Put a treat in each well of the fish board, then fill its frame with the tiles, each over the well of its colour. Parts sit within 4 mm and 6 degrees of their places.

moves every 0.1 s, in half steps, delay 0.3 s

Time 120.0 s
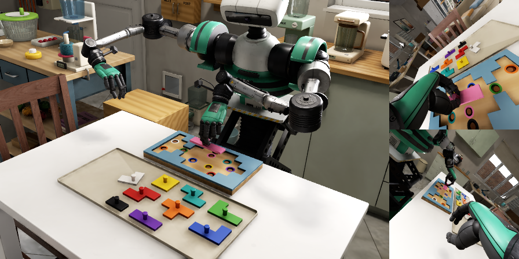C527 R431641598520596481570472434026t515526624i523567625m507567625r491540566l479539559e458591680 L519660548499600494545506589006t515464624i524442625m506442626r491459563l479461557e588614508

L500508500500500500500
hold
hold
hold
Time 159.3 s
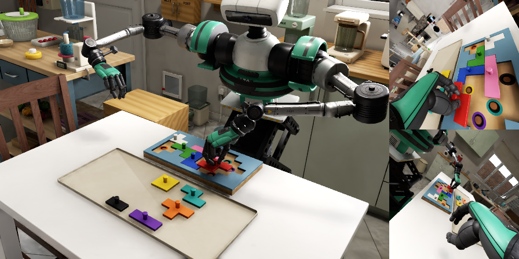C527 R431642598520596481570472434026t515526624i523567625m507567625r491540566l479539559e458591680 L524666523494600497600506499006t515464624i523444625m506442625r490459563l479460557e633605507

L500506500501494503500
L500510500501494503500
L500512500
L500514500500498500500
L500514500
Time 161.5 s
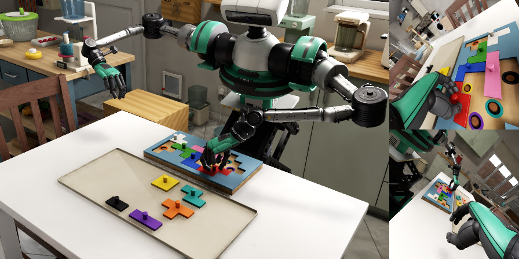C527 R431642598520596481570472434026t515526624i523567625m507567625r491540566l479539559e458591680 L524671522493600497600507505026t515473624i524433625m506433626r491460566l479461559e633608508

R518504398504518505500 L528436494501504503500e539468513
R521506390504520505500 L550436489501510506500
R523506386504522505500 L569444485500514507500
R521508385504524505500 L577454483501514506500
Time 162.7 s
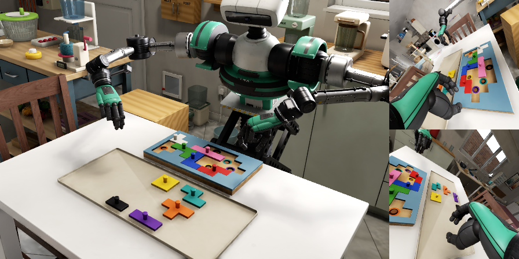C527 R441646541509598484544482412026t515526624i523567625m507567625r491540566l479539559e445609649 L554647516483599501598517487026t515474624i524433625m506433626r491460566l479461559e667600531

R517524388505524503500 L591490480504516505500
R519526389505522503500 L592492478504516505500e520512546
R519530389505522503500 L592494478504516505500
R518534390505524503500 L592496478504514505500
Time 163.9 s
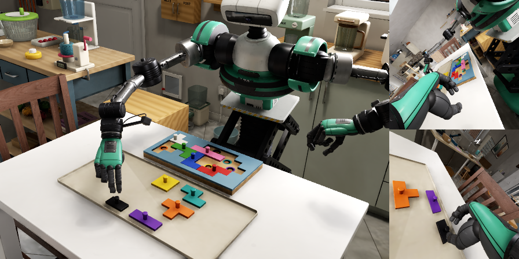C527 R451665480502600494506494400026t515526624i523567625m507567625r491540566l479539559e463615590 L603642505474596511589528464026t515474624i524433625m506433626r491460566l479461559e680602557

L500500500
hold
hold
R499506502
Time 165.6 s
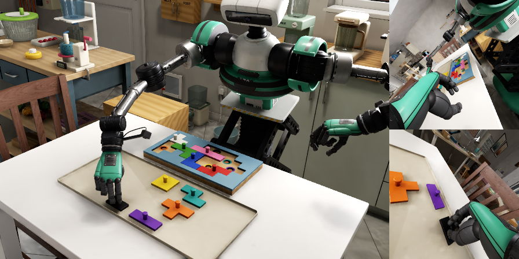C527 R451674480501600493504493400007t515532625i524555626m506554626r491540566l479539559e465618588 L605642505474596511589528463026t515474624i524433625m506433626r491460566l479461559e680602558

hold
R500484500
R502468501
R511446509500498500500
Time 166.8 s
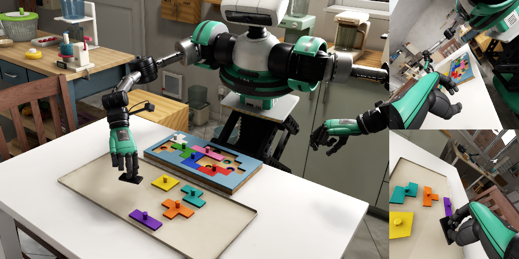C527 R461658491502600494541494409007t515534624i524555626m506555625r491540563l478539557e457615598 L605642505474596511589528463026t515474624i524433625m506433626r491460566l479461559e680602558

R557490560501422498500
R558492558501422498500
R558494558500422500500
R558496558500422500500
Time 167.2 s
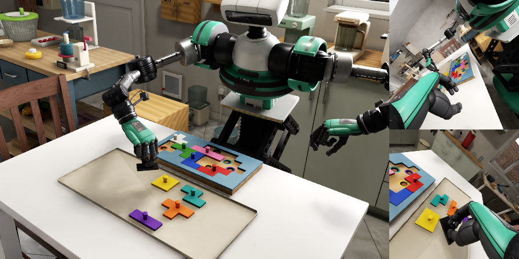C527 R473655503504600496582494443007t515534624i524556626m506555625r490541563l479539557e456615600 L605642505474596511589528463026t515474624i524433625m506433626r491460566l479461559e680602558

R559496559501422498500
R559498559503422499500e513498480
R558500561503422499500e512496481
R558502561501422498500e514500483
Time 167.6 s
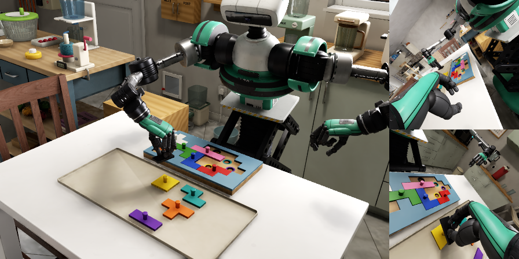C527 R484654515505600497600495494007t516534624i524556626m506555625r490541563l479539557e457616597 L605642505474596511589528463026t515474624i524433625m506433626r491460566l479461559e680602558

R559502559501422498500e512494484
R559502559501422498500e509478482
R558504558501424498500e506460480
R558506558501424498500e506448480
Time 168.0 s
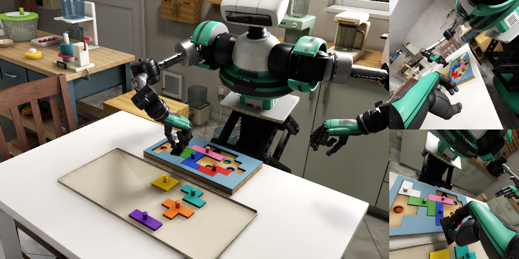C527 R496654528506600500589495546007t516534624i524556626m506555625r490541563l479539557e459616594 L605642504474596511589528463026t515474624i524433625m506433626r491460566l479461559e680602558

R558508561501424498500e511444476
R558508561501422498500e517442473
R558512561502424497500e524440470
R560518562502428497500e529450469
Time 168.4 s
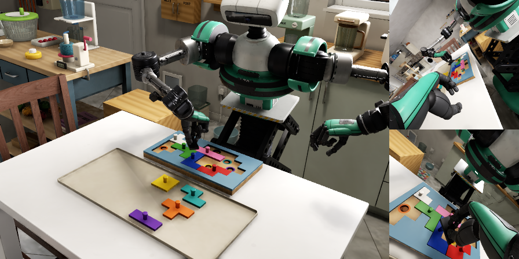C527 R507655540504600502553496585007t516534624i524556626m506555625r490541563l479539557e460609591 L605642505474596511589528463026t515474624i524433625m506433626r491460566l479461559e680602558

R558524561501438498500e531458470
R545532548501460498500e523480479
R529536533501484498500e513502487
R514530516
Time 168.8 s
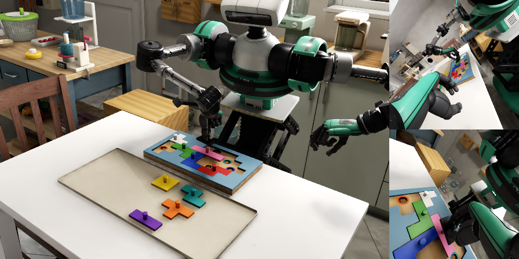C527 R519658552503600505503495600007t516534624i524556626m506555625r490541563l479539557e465598585 L605642505474596511589528463026t515474624i524433625m506433626r491460566l479461559e680602558

R504520505
R500508500
R500502500
hold
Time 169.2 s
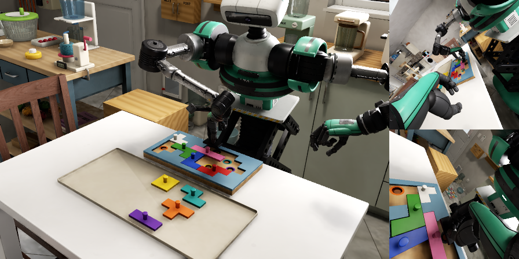C527 R525665558503600505491495599007t516534624i524556626m506555625r490541563l479539557e468596582 L605642505474596511589528463026t515474624i524433625m506433626r491460566l479461559e680602558

R500500500
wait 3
R503504499503500502500
R504508500505500503500
R503514499505502503500
R500516500503502502500
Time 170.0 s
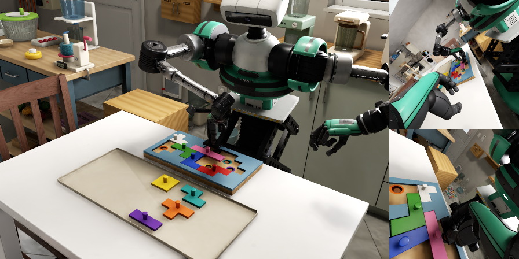C527 R525666558503600505491495600007t516534624i524556626m506555625r490541563l479539557e468597582 L605642505474596511589528463026t515474624i524433625m506433626r491460566l479461559e680602558

R500518500
R502516501
R500512500
R499508502t501501500
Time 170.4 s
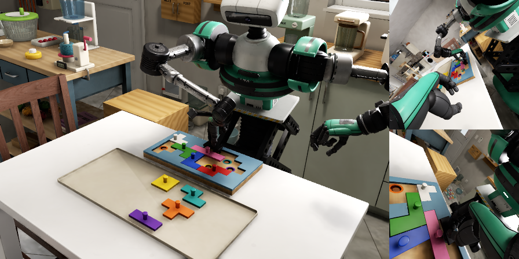C527 R525668558501600509492491599007t516534624i524556626m506555625r490541563l479539557e470599580 L605642505474596511589528463026t515474624i524433625m506433626r491460566l479461559e680602558

R499506502t500501500i500499500
R499504502500502500500t500499500i500501500m500501500
R500502500t500499500i500502500m500502500
R500500500500502500500t500498500i500502500m500503500
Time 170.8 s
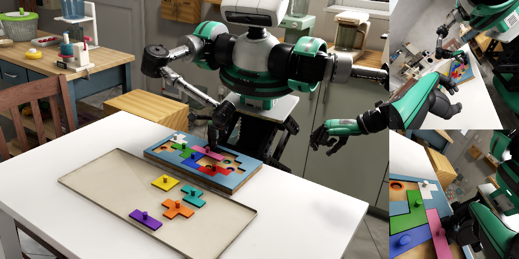C527 R525671558501600509492491599007t516534624i524556626m506555625r490541563l479539557e470601580 L605642505474596511589528463026t515474624i524433625m506433626r491460566l479461559e680602558

Rt500497500i500503500m500503500
Rt500494500i500509500m500508500r500500501l500500501
Rt500494500i500509500m500509500r500500502l500500502
Rt500496500
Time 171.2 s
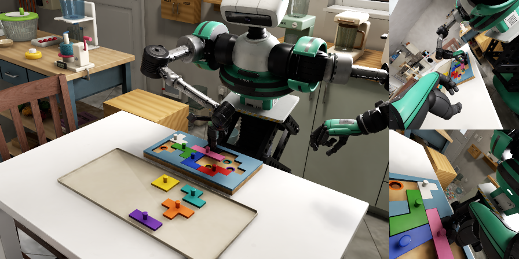C527 R525672558501600509493491599010t516532624i524557626m506557625r490541563l479539557e470601580 L605642505474596511589528463026t515474624i524433625m506433626r491460566l479461559e680602558

Ri499503500r500500502l500500502
hold
R500498500
R500486500
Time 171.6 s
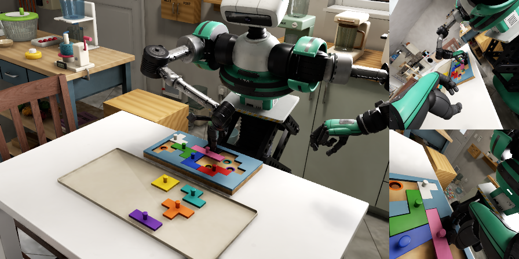C527 R525672558501600509494491599025t515527624i524566626m506566625r490541564l479539558e470601580 L605642505474596511589528463026t515474624i524433625m506433626r491460566l479461559e680602558

R498472499e499480502
R495462490500504500500
R492458476500510500500
R485466457500532500500
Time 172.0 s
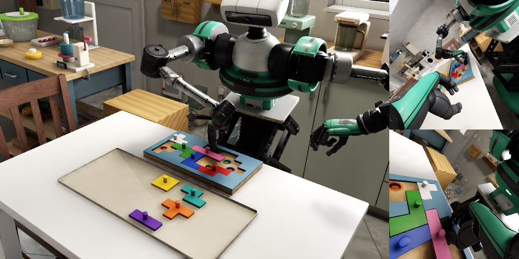C527 R525669558501600509494491599027t515526624i523568626m506567625r490541565l478539560e470599580 L605642505474596511589528463026t515474624i524433625m506433626r491460566l479461559e680602558

R478476441499554502500e490494508 L500500500
R474484433499570502500e489498510
R476488434499572502500e487502513
R477492436500572500500e486506515
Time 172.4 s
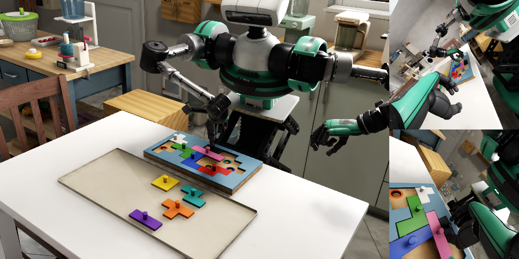C527 R522662550503600508515491599027t515526624i523568626m506567625r490541565l478539560e468597582 L605642505474596511589528463026t515474624i524433625m506433626r491460566l479461559e680602558

R477496436500574500500e484506514
R477496436499574502500e483504515
R476496437499572502500e483504515
R476496437497572501500e483502520
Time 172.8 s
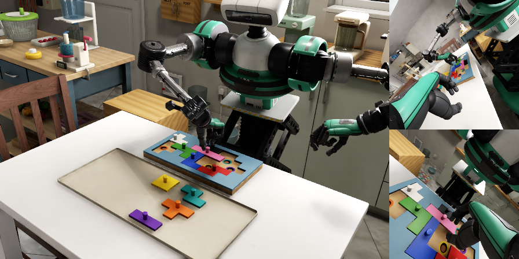C527 R518660538506600507556491582027t515526624i523568626m506567625r490541565l478539560e467597583 L605642505474596511589528463026t515474624i524433625m506433626r491460566l479461559e680602558

R477498436499574502500e485502516
R477498436499574502500e485498516
R479500437499572502500e485498516
R479500437499572502500e485496519
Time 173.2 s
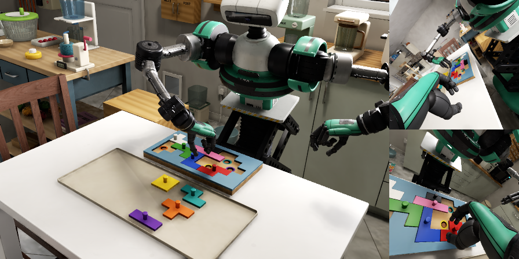C527 R513659525507600503590492543027t515526624i523568626m506567625r490541565l478539560e464598586 L605642505474596511589528463026t515474624i524433625m506433626r491460566l479461559e680602558

R479502437499572502500e489492514
R479504437497574501500e491488511
R477504436497574501500e494484506
R477504436499572502500e500478504
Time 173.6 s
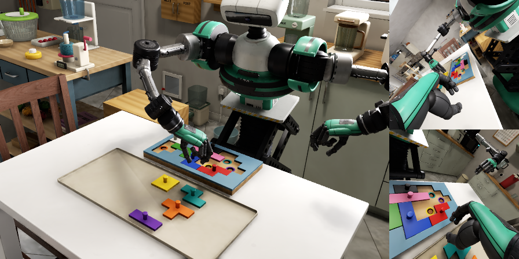C527 R509659511507600500599493492027t515526624i523568626m506567625r490541565l478539560e461598589 L605642505474596511589528463026t515474624i524433625m506433626r491460566l479461559e680602558

R481506438499572502500e506474494
R481506438499574502500e515464488
R481510438499574502500e527452480
R480512435499572502500
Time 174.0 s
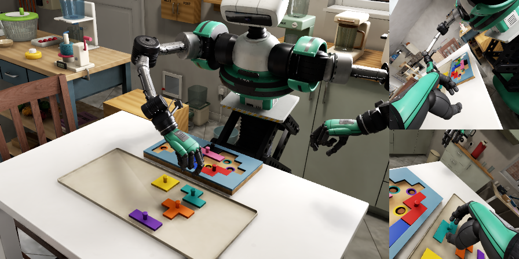C527 R504660498506600497582493444027t515526624i523568626m506567625r490541565l478539560e460595590 L605642505474596511589528463026t515474624i524433625m506433626r491460566l479461559e680602558

R479518437499568502500e553460458
R482520443499550502500e546488461
R487526454499530502500e532520468
R493526474e515530481
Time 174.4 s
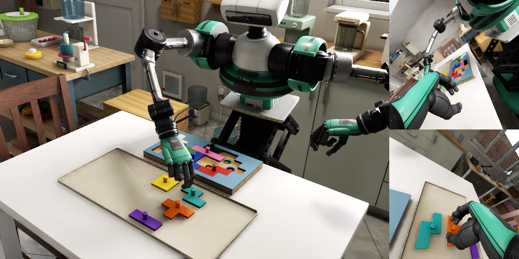C527 R499662484504600495544494410027t515526624i523568626m506567625r490541565l478539560e466587585 L605642505474596511589528463026t515474624i524433625m506433626r491460566l479461559e680602558

R498518489e504522493
R498508499499500502500
hold
hold
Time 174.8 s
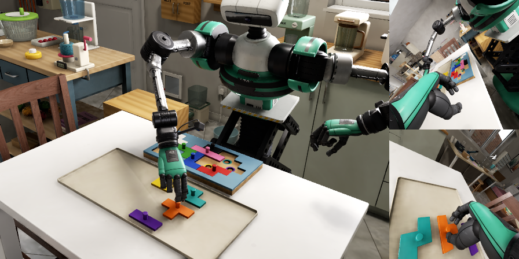C527 R496667476503600494525494403027t515526624i523568626m506567625r490541565l478539560e472589579 L605642504474596511589528463026t515474624i524433625m506433626r491460566l479461559e680602558

hold
hold
R502508501
R503518502t500503500i500496500m500497500e498516499
R502526501t500505500i500494500m500495500e497528498
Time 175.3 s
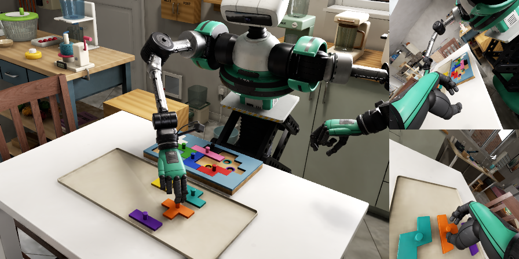C527 R496668476502600494525493403027t515526624i523568626m506567625r490541565l478539560e472590579 L605642505474596511589528463026t515474624i524433625m506433626r491460566l479461559e680602558

R500528500i500494500m500495500e496532500
R500522500t500504500i500494499m500495500e497526501
R500514500t500503500i500494499m500495500e497518501
R500504500499498502500t499503500i500495500m500495500e497510501
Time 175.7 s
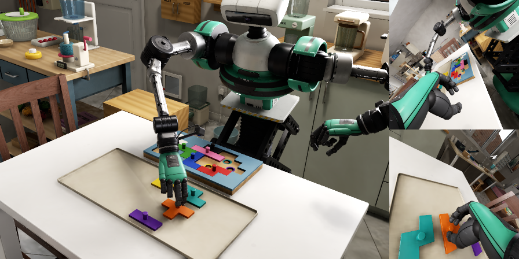C527 R497672476502600494526494404019t515529624i523563626m506564625r490541565l478539560e472593579 L605642505474596511589528463026t515474624i524433625m506433626r491460566l479461559e680602558

Rt499504500i500496500m500495500
Rt500504500i500496500m500495500
Rt500499500i500495500m500500499
Rt500502500i500498500m500498499
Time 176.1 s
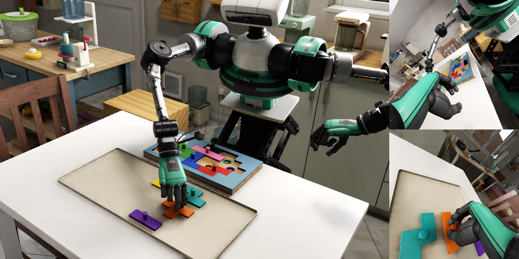C527 R497674476502600494526494404009t515533624i523556625m506558625r490541565l478539560e472597579 L605642505474596511589528463026t515474624i524433625m506433626r491460566l479461559e680602558

Rt500505499i500500499m500497499r500500499l501500499
Rr500500498l501500498
hold
Rr500500498l500500498
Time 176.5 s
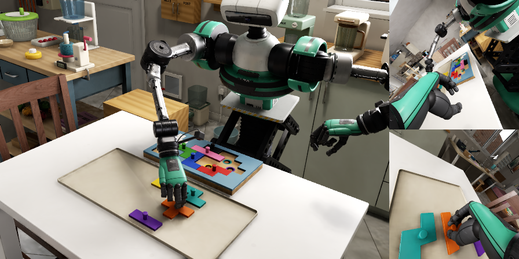C527 R497674476502600494526494404007t515533625i524553626m506557626r490541565l478539560e471597579 L605642505474596511589528463026t515474624i524433625m506433626r491460566l479461559e680602558

hold
R500498500
R500486500
R499470502e489494510
R497446512
